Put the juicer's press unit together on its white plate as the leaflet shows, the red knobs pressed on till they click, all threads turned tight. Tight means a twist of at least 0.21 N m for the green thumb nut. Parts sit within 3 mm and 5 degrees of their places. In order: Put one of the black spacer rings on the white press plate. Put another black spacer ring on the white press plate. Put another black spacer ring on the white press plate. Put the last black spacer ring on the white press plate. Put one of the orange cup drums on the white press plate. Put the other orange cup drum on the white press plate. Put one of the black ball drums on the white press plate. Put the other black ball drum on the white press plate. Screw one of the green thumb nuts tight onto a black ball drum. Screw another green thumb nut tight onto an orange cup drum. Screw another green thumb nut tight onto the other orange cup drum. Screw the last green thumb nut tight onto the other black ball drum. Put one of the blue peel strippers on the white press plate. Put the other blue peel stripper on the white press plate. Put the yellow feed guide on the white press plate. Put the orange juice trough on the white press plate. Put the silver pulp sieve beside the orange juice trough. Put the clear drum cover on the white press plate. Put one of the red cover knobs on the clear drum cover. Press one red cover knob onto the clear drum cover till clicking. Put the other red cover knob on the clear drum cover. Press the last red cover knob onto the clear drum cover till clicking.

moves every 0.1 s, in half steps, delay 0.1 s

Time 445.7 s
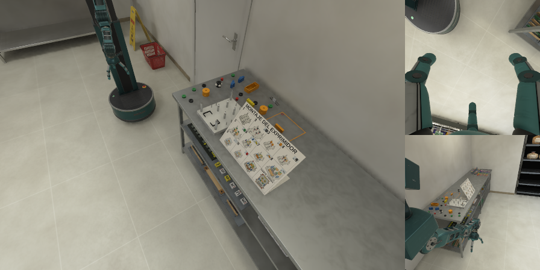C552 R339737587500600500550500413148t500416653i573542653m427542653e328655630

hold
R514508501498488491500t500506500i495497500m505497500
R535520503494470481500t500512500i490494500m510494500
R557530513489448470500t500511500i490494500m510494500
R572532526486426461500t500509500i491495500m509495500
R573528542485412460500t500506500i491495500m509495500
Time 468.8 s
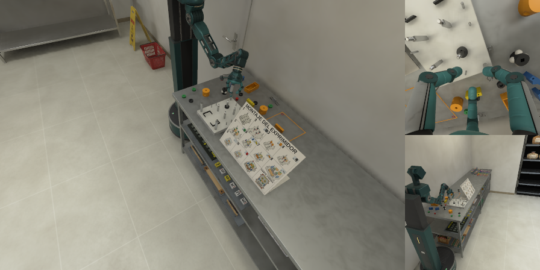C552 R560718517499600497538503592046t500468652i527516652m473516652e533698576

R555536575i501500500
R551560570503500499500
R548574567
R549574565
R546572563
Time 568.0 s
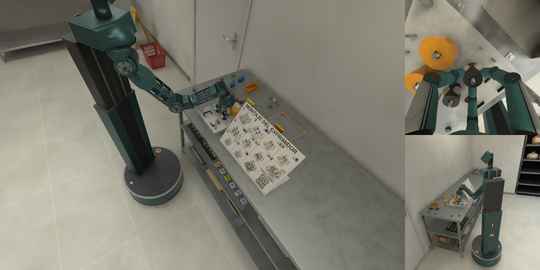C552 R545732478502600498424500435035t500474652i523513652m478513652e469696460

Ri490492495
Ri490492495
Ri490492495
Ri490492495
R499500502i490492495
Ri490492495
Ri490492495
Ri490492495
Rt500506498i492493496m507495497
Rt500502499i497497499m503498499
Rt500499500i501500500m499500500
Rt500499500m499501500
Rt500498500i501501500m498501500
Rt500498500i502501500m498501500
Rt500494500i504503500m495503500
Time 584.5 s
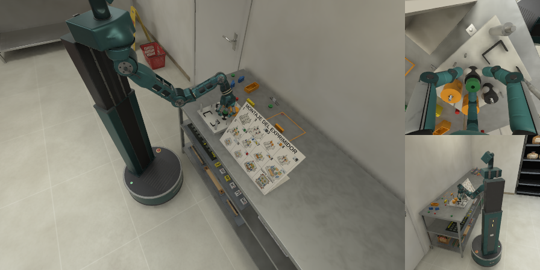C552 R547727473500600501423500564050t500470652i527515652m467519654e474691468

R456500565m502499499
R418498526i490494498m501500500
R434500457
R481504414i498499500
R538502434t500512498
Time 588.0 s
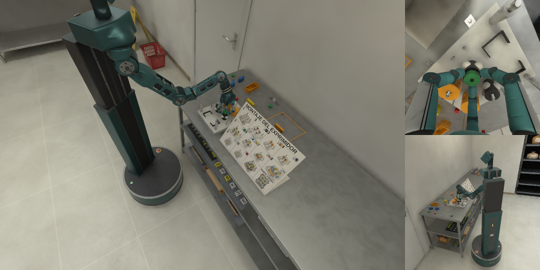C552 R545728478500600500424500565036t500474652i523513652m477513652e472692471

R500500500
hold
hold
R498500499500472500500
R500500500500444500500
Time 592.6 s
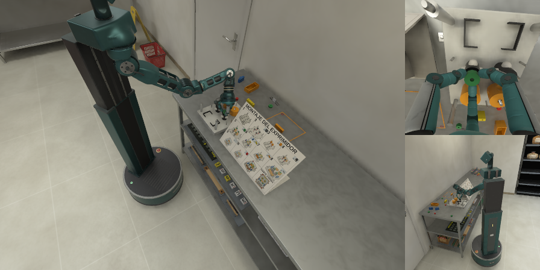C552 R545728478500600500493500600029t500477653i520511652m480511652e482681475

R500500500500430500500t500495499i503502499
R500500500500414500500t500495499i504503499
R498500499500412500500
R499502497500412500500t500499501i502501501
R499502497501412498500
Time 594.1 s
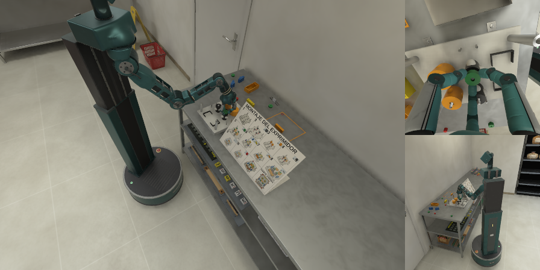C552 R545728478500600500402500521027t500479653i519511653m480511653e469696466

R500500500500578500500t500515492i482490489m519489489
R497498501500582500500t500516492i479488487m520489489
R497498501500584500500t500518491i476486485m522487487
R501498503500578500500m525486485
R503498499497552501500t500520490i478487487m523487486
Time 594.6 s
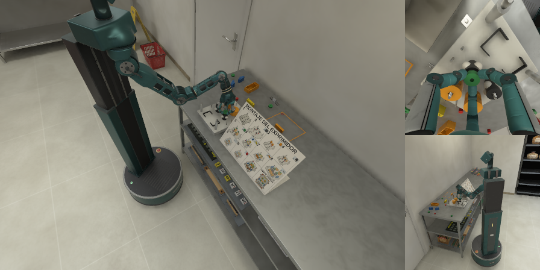C552 R545728478500600501434499575024t500479652i517510651m483510651e473691472

hold
Ri479487487m521488487
hold
R500498496500508500500
R500498496500528500500
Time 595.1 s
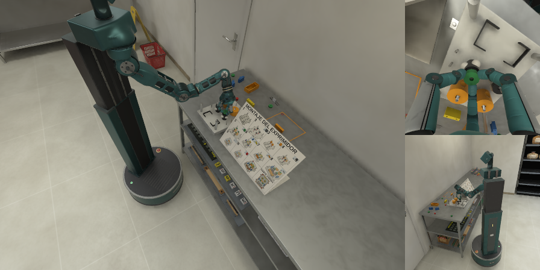C552 R545728478500600500451500587024t500478652i517510651m484509651e476688473

R500500496500548500500i479487487m520487487
R500498496500558500500i480486487m520487487
R497498496502558501500t500521489i478485487m520486487
R496500498502540501500t500520490i477484486m520486487
Ri476484485m520486487
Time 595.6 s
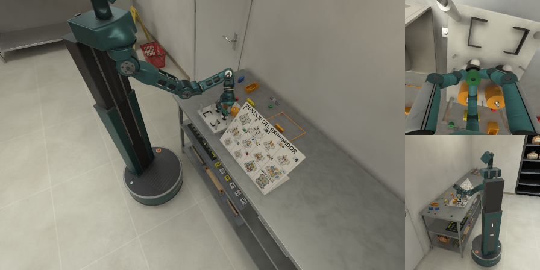C552 R545728478501600500486500599024t500480651i519511652m484509651e481682475

Rt500518491i476484486m522486487
Ri477484486m523485486
R501500503t500514493i483488490m518488490
Rt500505498i494496497m507496497
Rt500499500i501500500m499500500
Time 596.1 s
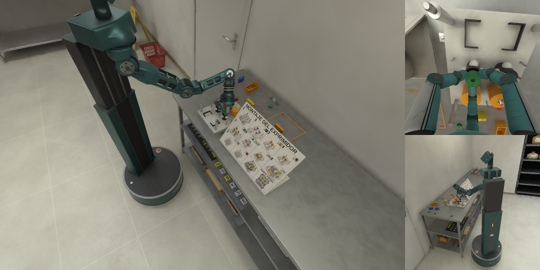C552 R545728477500600500493500600024t500481651i518510652m482511652e482681475

Rt500499500i501501500
Rt500498500i502501500m499501500
Rt500498500i502501500m498501500
R499496502500498500500t500495500i505503500m495503500
R497478505500492500500t500491500i507504500m494504500
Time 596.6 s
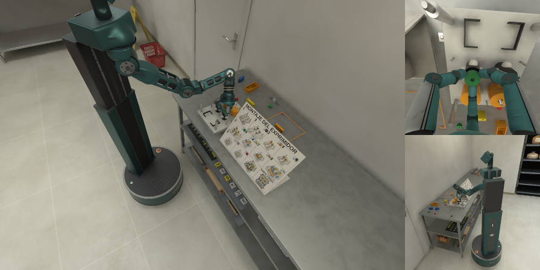C552 R545728478500600500493500600030t500477652i520512652m480512652e482681475

R492462510500486500500t500492500
R485464519500476500500t500496500
R479476530500468500500m498501500
R476488535500464500500
R474494538500462500500
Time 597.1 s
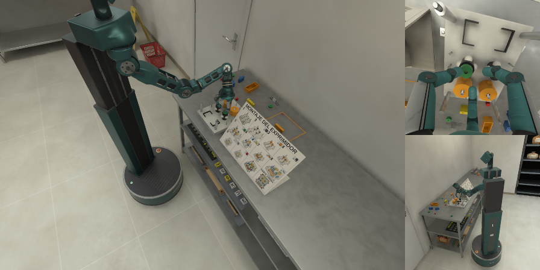C552 R542721482500600500477500597045t500468652i527516652m474515652e479683477

R471502541499462502500
R470502543500462500500
R468504546500462500500
R466504550500464500500
R465504552500464500500
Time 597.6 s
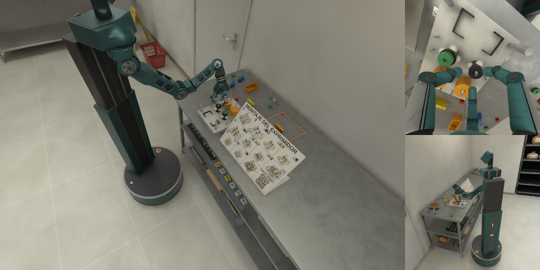C552 R535721493500600500445500583046t500469652i527516652m473516652e471690480

R462508557500462500500
R458516564500462500500
R452522572502464501500
R446528578502468501500
R443530583500474500500
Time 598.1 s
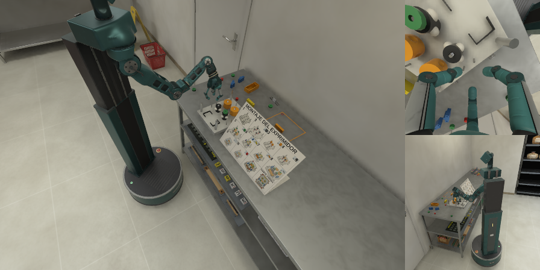C552 R524724509500600500420500560046t500469652i527516652m473516652e462695485

R442532585500482500500
R442532585
R442532585502502501500
R444532586502512501500
R445530584500524500500
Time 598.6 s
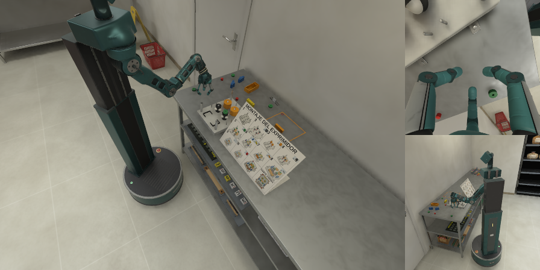C552 R509732531500600500413500549046t500469652i527516652m473516652e452696493

R445530579500532500500
R453526570501536498500
R460522560502536501500
R469516549502536501500
R474512538502534501500
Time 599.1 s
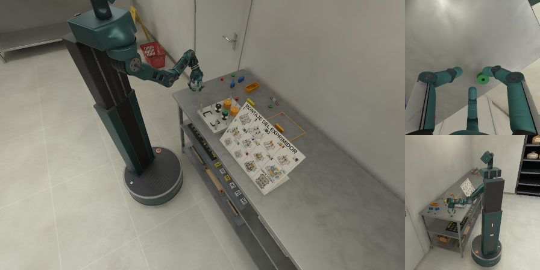C552 R496740551500600500430501571046t500469652i527516652m473516652e450687507

R482510524500528500500
R490506515500520500500
R496502507
hold
hold
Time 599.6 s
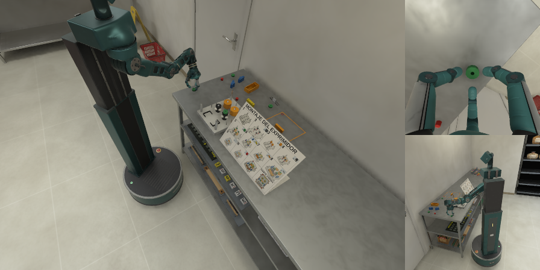C552 R491742557500600500447501585046t500469652i527516652m473516652e451679514

hold
hold
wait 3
R499512497500502500500
R499522497t500502500i498499500m502499500
R501526498t500504500i497498500m503498500
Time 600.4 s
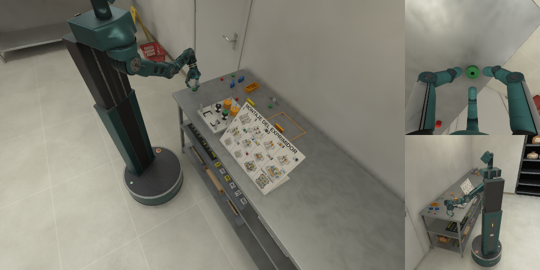C552 R491743557500600500447500585046t500469652i527516652m473516652e451679514

R500524500t500499500i499500500m501499500
R500518500t500503499i495497498m506497498
R500510500t500501500i499499500m501499500
R500504500t500503501i497498501m503498501
Rt500503501m502499501
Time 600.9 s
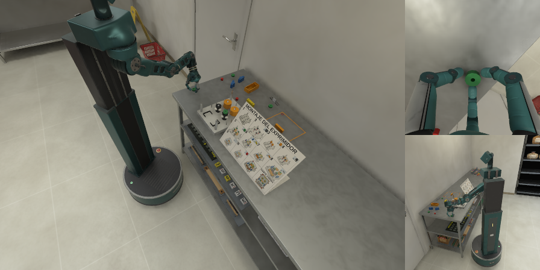C552 R492748557500600500447500585037t500472651i523513651m477513651e451677515

Rt500504501i497498501m504498501
Rt500505500i496498500m505497500
Rt500505500i495497500m505497500
R501496498t500506500i495497500m505497500
R510480494t500501499i498499499m502499499
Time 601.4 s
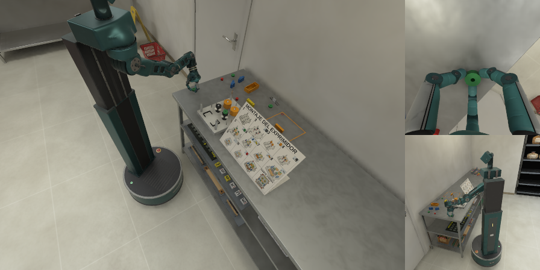C552 R492748557500600500447500585028t500477653i520512653m481511653e451677515

R524460486t500506497i492495496m508495496
R549454470t500510495i486492492m514492492
R570456456500502500500t500513494i483490491m517490490
R582460447
R584460446500502500500
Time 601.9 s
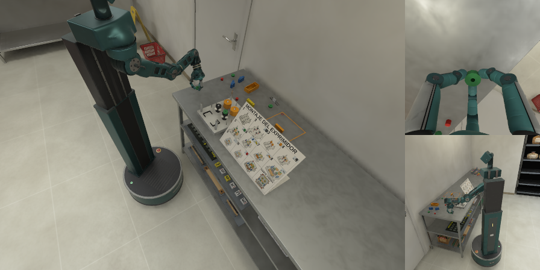C552 R501740551500600500448500585025t500479652i519511652m483510652e455679511

R584460443500502500500m516491492
R580460441500504500500
R577462437
R577462435
R573460433501502498500
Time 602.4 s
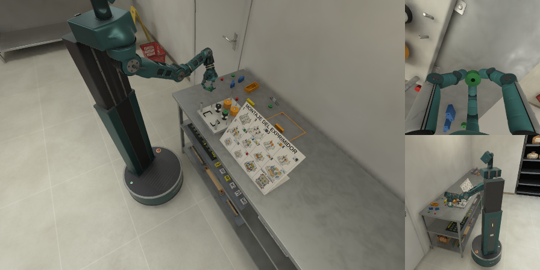C552 R522729536499600500450500586025t500479652i519511652m483510652e468676504

R570462431
R567462427498502499500
R565460426
R562460424
R561460422
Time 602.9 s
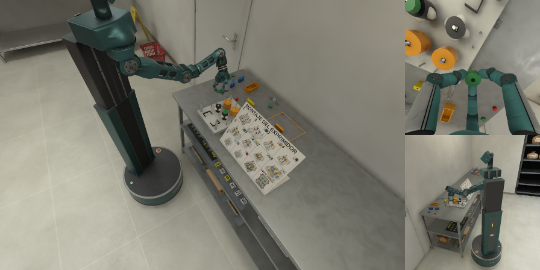C552 R541719517500600500451500587025t500479652i519511652m483510652e479671496

R558460420
R555458421
R551460423501498498500
R546462429
R535470444500498500500
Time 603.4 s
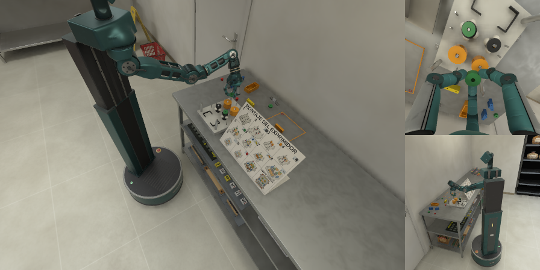C552 R556708496500600500450500587024t500479652i519511652m483510652e488665485

R524478461
R513488480
hold
hold
hold
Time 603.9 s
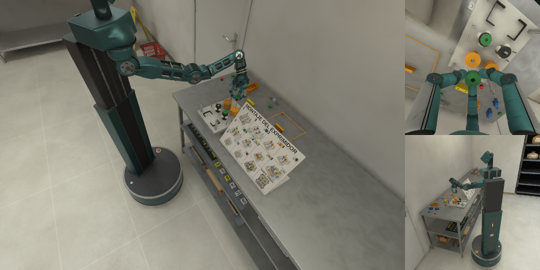C552 R562704487500600500450500586024t500479652i519511652m483510652e492661481

hold
hold
R498510499e498512499
R498524499e498528499
R500542500e500542500
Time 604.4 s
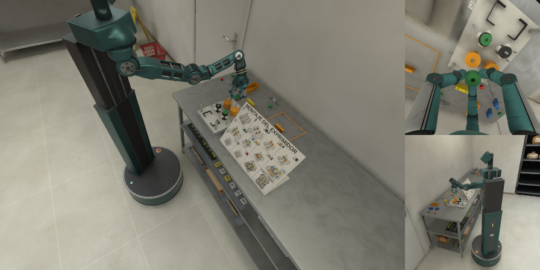C552 R561705487500600500450500586024t500479652i519511652m483510652e492661481

R500552500e500548500
R500554500e498550499
R500550500i483490491m516492492e498548499
R500544500e500544500
R500540500e500542500
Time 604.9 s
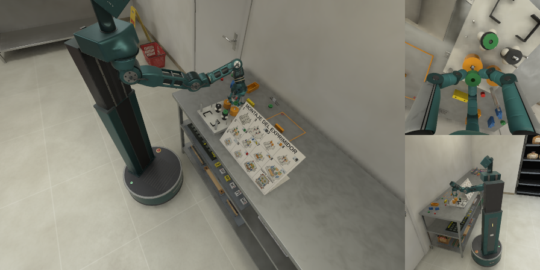C552 R562718487500600500450500586024t500479652i519511652m483510652e492673481

R500528500m516492492e502538501
R500514500m516492492
Rt500511495m516492492
Rm516492492
Rm516492492
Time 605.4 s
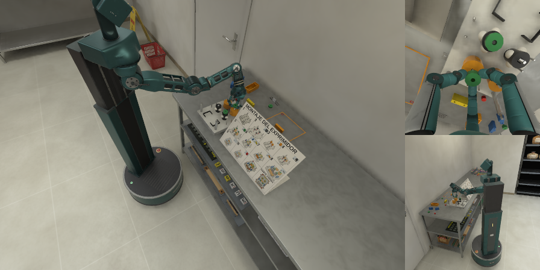C552 R562723487500600500450500586025t500479652i519511652m483510652e492681481

Rm516492492
Ri483490490m516492492
R502504501499500502500m516493492
R502508501500500504500m516493492
R502508501i483490491m516493492
R500508500m516493492
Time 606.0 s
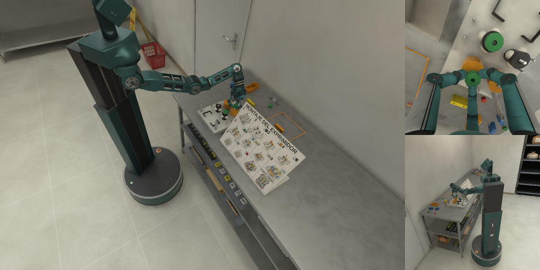C552 R562724488498600500450499586024t500479652i519511652m483510652e493679481

R500510500m516493492
R500510500m516493492
R500510500m516493492
R500510500m516493492
R500506500m516493492
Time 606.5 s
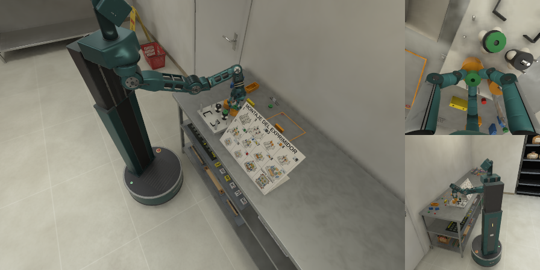C552 R562727488498600500450499586024t500479652i519511652m483510652e493679481

Rm516493492
Rm516493492
Rm516493492
Rt500508497i487492494m512494495
Rt500503499i495497498m504498498
R500502500500498500500t500499500i501500500m499500500
R498502499500490500500t500499500
R498500499499482497500t500498500i501501500m499501500
R498498499499480497500t500498500i502501500m498501500
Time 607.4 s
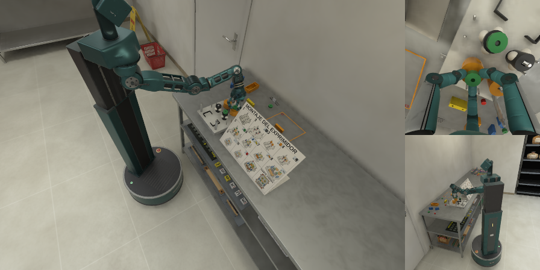C552 R562727488498600500447499585028t500478652i520512652m481511652e492681481

R494498503499480497500t500494500i505503500m494503500
R478498524501488498500t500493500i506504500m491505500
R462498536t500494500m493504500
R465500492t500498500m496502500
R480502441t500507498
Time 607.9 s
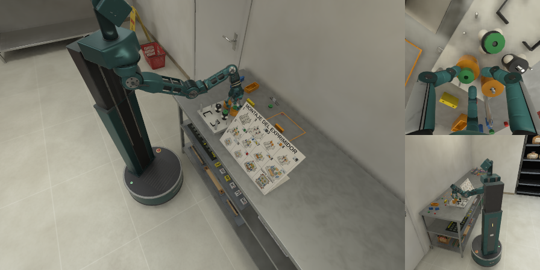C552 R558727491501600500437501578049t500462654i526515652m474515653e488688482

R523502437t500509498
R565498465t500503500
R578500495t500500501m504498499
R552502542500500500500t500499500m508495498
R519500574t500499500m503498499
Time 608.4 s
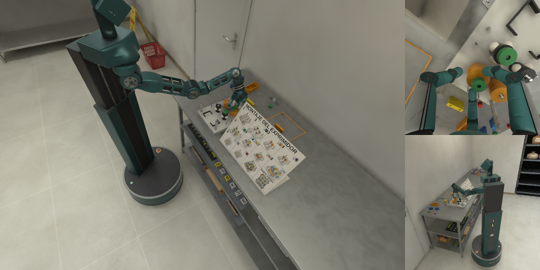C552 R565727483500600500437500577047t500470653i527516652m470517653e493682477

R481496567
R460498544i488493498
R449504518i490494498
R449504502i497498499
R456502455i501500500
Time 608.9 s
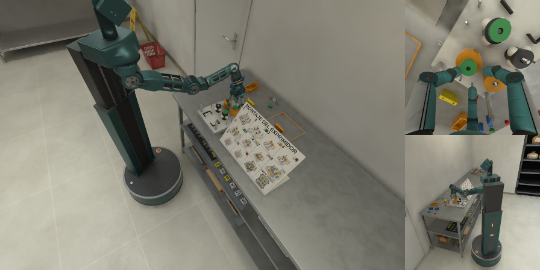C552 R561727494501600500436501577047t500466653i527515652m473515652e490684483

R466504413t500510498
R508500427t500513497
R560498465t500504499
R583500491t500499500
R559502534m507496499
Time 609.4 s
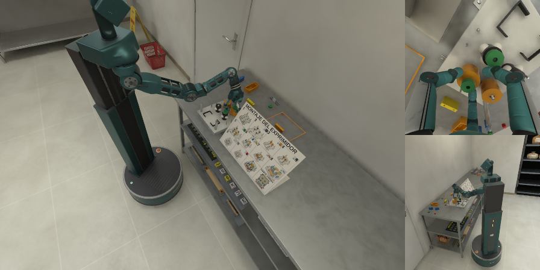C552 R560727483500600500436500577049t500471652i527516652m467519654e490688477

R522500572
R483496568i498499500
R461498551i489494498
R451504523i489494498
R450502504i497498499m499500500
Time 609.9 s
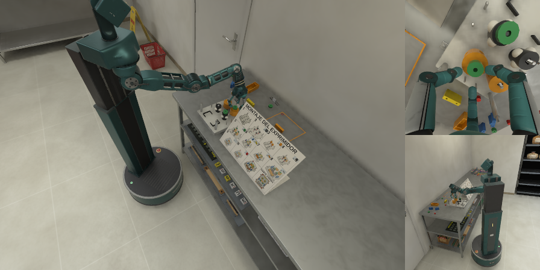C552 R563727493500600500436500577047t500469652i530517653m473515653e492679483

R457502458
R463504414t500509498i501501500
R501500423t500513498
R556494460t500505499
R582498488t500501500
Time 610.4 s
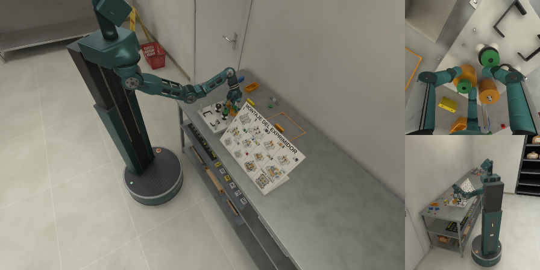C552 R556727484500600501436499577046t500469652i526515652m471517653e487693477

R564502528t500498501m507496498
R529500568
R488494568
R461496554i490494499
R452502526i489494498
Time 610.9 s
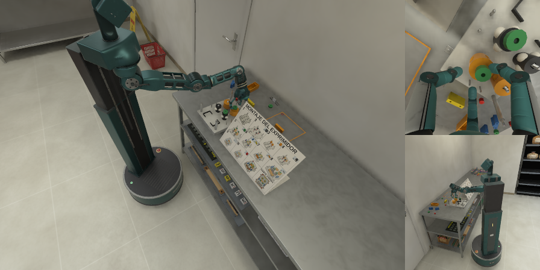C552 R566727490499600500436499577052t500469653i535520654m473516652e494675482

R450504509i496498499
R458502464t500503499i499500500
R462504415t500509497i501501500
R496502420t500513497
R550494459t500505499
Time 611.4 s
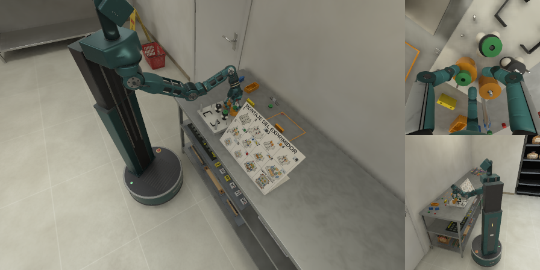C552 R556728487500600500436500577047t500466653i526515652m473516652e486693479

R582498483t500500501
R569500524t500498501
R532500566
R492494569
R465496556i491495499
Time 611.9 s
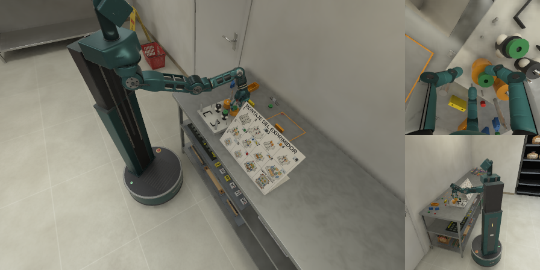C552 R568728486498600499437499577052t500469653i535520654m473516652e495675480

R454500530i489493498
R451504510i496498499
R458500473
R460502423t500508498i501501500
R484502416t500513497
